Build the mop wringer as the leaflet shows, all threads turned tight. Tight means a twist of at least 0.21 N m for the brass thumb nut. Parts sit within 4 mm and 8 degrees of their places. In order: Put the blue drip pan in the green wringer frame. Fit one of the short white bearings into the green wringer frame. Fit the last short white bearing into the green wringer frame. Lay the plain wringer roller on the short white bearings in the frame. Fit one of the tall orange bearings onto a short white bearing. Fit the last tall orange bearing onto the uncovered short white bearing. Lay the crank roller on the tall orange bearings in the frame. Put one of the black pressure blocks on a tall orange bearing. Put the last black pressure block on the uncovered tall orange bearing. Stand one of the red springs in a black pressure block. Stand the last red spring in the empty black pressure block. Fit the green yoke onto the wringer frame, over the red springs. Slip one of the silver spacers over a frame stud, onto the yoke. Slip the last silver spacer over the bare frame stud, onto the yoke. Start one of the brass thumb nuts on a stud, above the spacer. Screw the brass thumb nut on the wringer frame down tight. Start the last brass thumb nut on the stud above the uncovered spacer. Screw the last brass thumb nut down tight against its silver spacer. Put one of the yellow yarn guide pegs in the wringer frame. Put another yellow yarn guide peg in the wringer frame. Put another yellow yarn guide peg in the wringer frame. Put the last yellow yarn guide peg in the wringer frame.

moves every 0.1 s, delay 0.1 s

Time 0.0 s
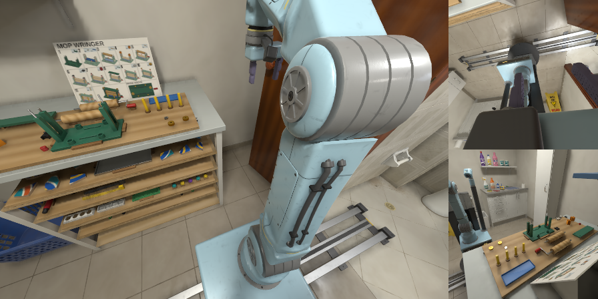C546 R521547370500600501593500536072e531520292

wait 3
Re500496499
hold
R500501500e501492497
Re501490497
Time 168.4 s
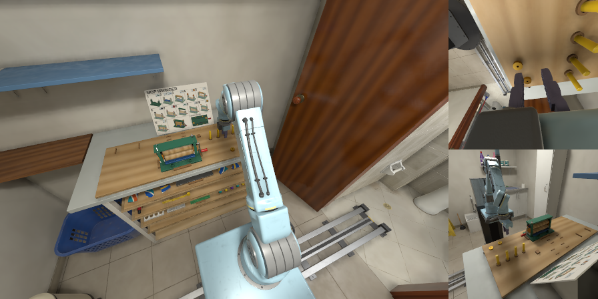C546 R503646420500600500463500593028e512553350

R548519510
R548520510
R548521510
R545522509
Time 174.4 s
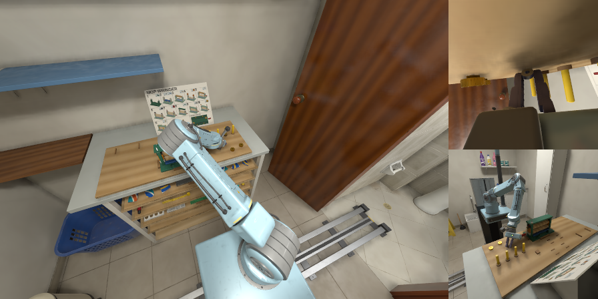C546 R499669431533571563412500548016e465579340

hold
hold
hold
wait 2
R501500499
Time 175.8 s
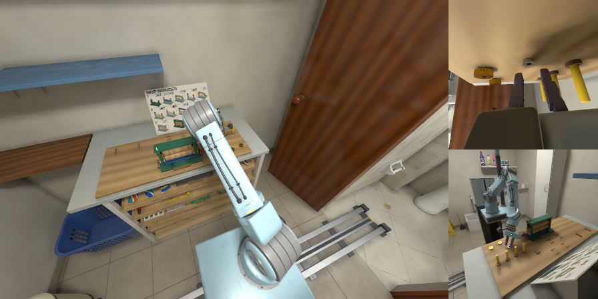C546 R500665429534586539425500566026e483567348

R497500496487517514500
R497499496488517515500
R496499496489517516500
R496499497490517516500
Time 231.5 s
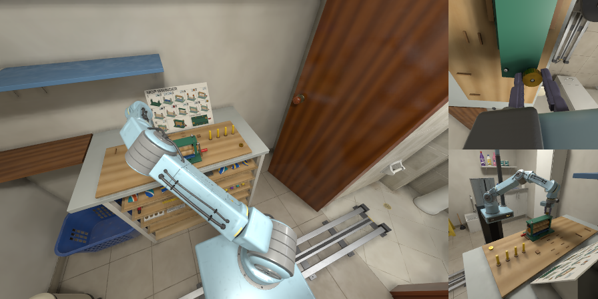C546 R411637387500600500560500420027e453573319

hold
hold
R502501500500514499500
R503500501500529499500
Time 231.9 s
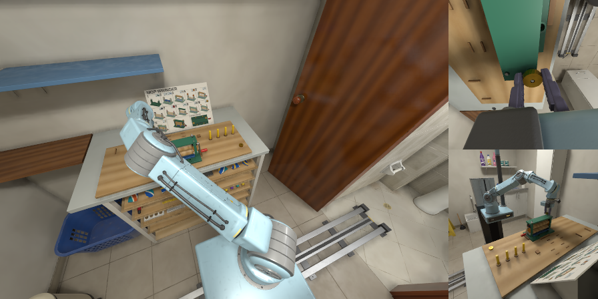C546 R411637388499600500552501415027e453573319

R504500501500537500500
R505500500500540501500e491509493
R505500500500542500500e491510492
R504500500500539500500
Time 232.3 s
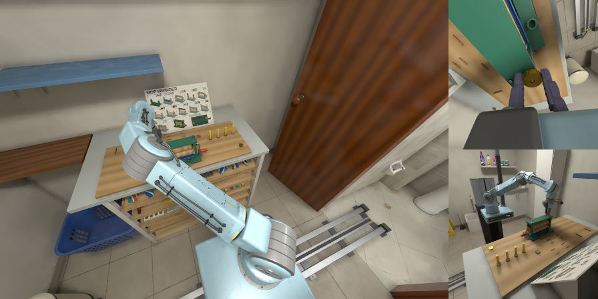C546 R412637388500600500513500401027e450576317

R503500500500524500500
hold
R500500500500502500500
hold
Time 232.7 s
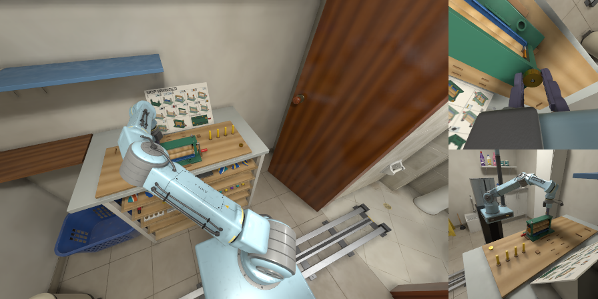C546 R414637388500600500468500405027e448578315

hold
R502500499500519500500
R504500498501540500500
R504500496501552500500
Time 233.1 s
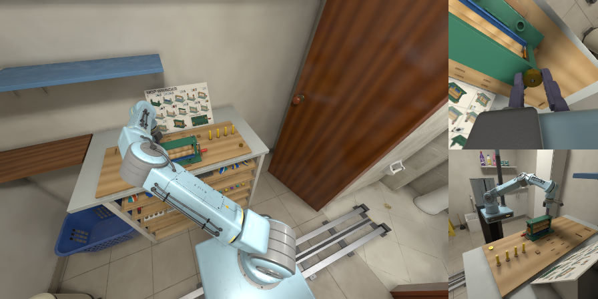C546 R414637388500600500458500409028e448579314

R504500495500552500500
R503500497500534500500
R501500499501513500500
hold
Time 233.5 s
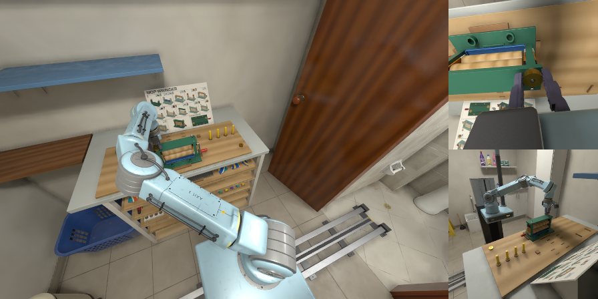C546 R416637386500600500411500454028e445583311

R500500500
R500500501500497500510
R500501503500483499508
R500501505500466499500
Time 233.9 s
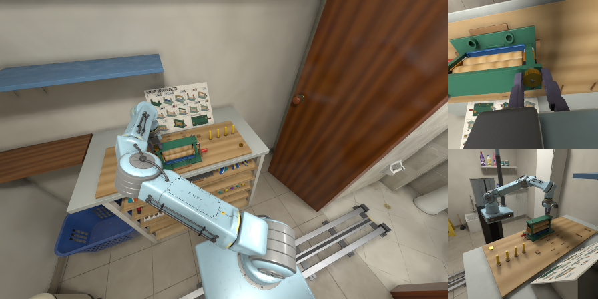C546 R416637386499600500411500455030e444583310

R497500506499455500500e509492511
R495500505499450500500e509492512
R493500502499448500500e509491509
R493500499500452500484
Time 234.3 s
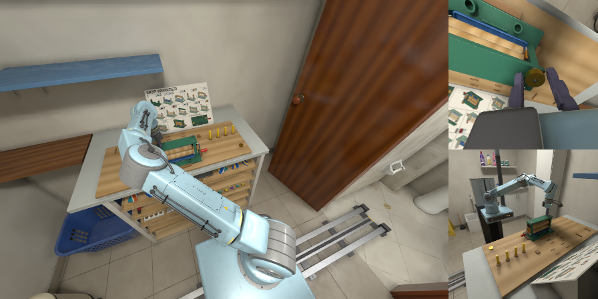C546 R415637389500600500454500411035e448579314

R495500499500470500500
hold
hold
R501500501500503500500
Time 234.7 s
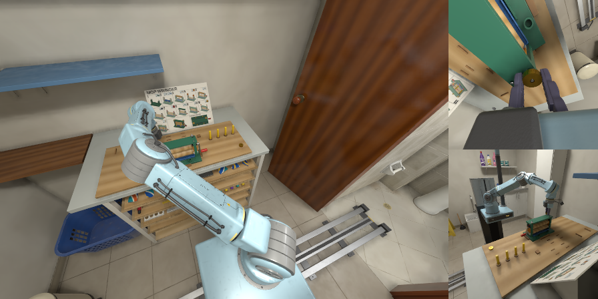C546 R413637388500600500499500400026e450577317

R502500500500514500500
R504500499500527500490
R504500498500536500500
R504500498500539500500
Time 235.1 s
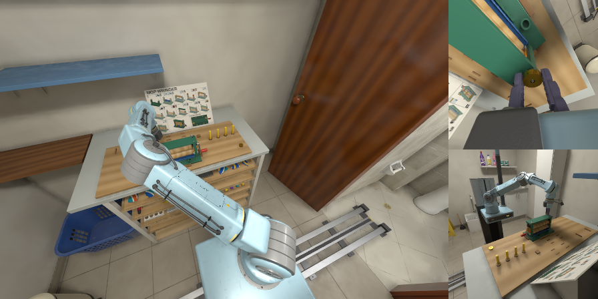C546 R414637388500600500480500402027e449578315

R503500497501541500500
R503500497501538500500
R502500498500523500500
R501500499500508500500
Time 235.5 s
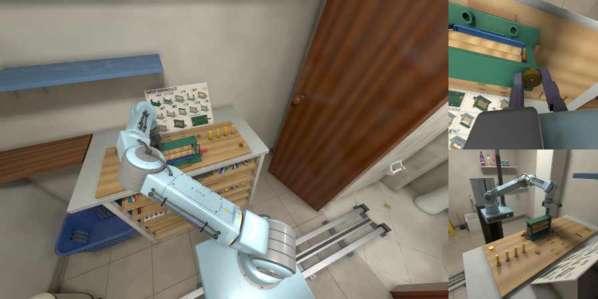C546 R415637387500600500430500429026e446581312

hold
hold
R500500500500501500510
R500500500500501500509
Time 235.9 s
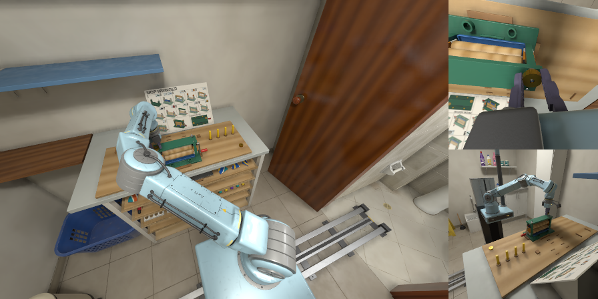C546 R415637387500600500425500434026e446581312

hold
hold
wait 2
R501499501
R502497501
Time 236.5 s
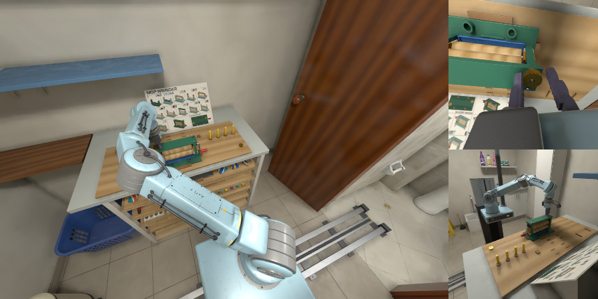C546 R415637387500600500425500434035e446581312

R502486501
R502474501
R508470503500498500500
R517474507500495500503
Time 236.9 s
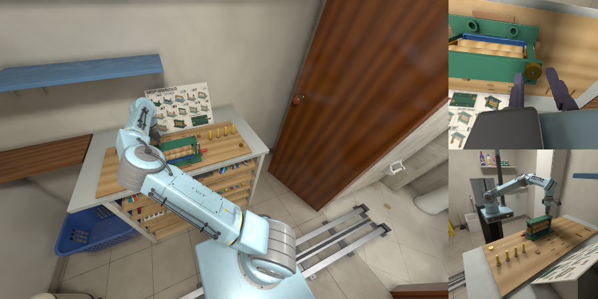C546 R416631387500600500425500434035e447578312

R531486511500488500500e511484505
R542498515500480500500
R545507516499475500500
R543510516499473500500
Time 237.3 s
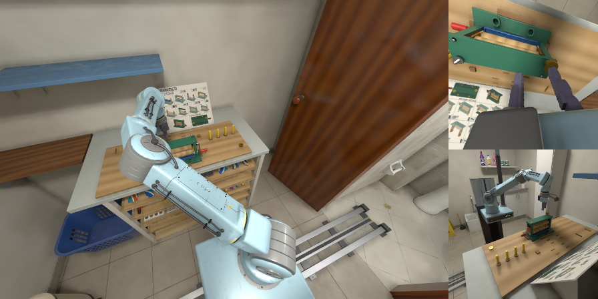C546 R428625392500600500438500422038e453570314

R542512515500471499500
R540512514500472500500
R540513515500472500500
R541513516500472500500
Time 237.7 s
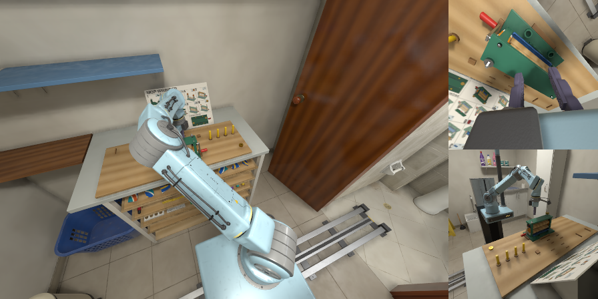C546 R447630399500600500475500403038e461564320

R540513514499472500500
R541513514499472500500
R541513515500472500500e521495519
R541513515500471500500
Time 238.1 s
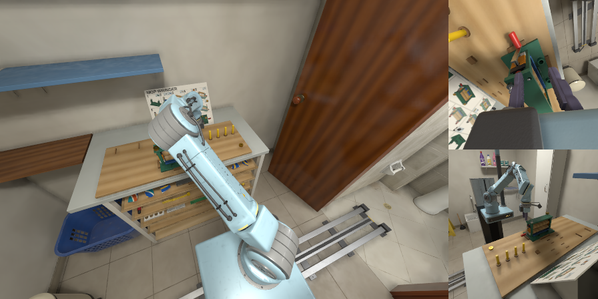C546 R464635406499600500518500402038e470559329

R541513515500471500500
R541512515500472500500
R540512514500472500500
R541513515500471500500
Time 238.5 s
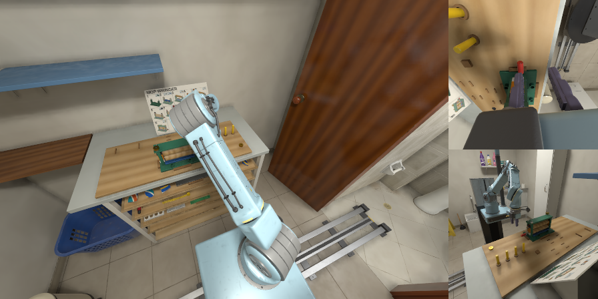C546 R482641413499600500557500418038e481558338

R541514515500472500500
R540514514500472500500
R540515514500472500500
R542517515500472500500
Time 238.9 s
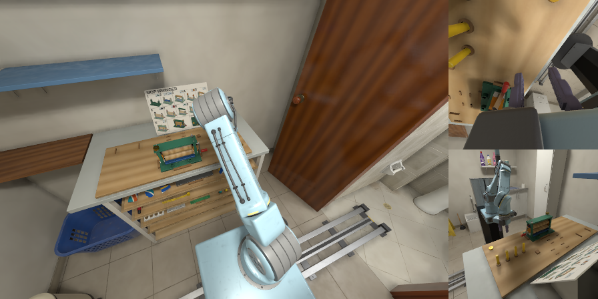C546 R498646419499600500583500445038e494558348

R541522515500477500500
R537525514500483500500
R525525509500490500500e513516516
R513521504500496500500
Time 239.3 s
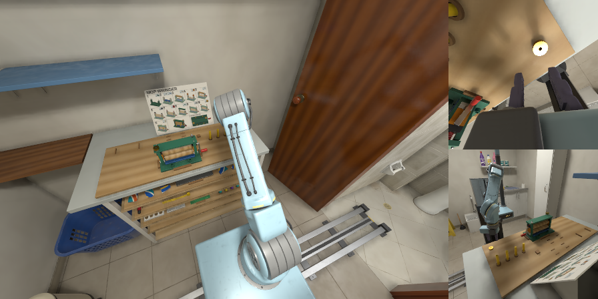C546 R517656426500600500598500482038e507563357

R503511501
hold
hold
hold
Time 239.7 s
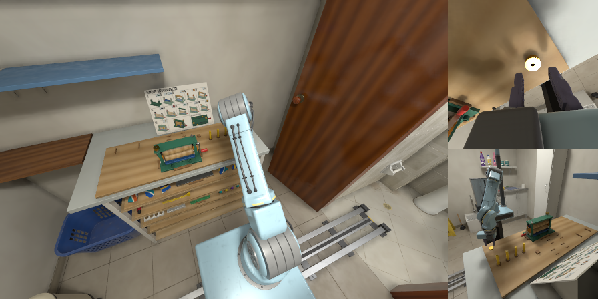C546 R521662427499600500599500486038e508567360

hold
hold
R500509502
R501519503
